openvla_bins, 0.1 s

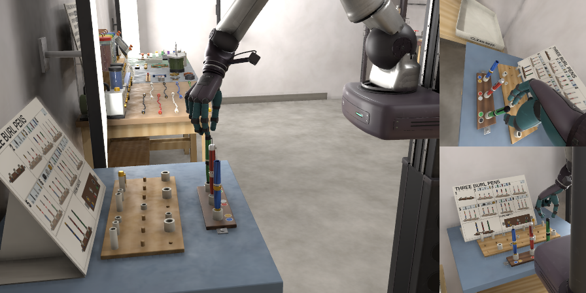R -29 -47 1172, 2 94 33, -49 29 -82, 29, tips 15 25 125, 24 69 125, 7 69 125, -10 40 66, -21 39 58. Base. Camera 514, -1 -95 -32

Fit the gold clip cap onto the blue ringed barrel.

128 128 128 128 128 128 75 128 128 128 128 128 128 128 128 128 128 128 128 128 128 128 128 128 128
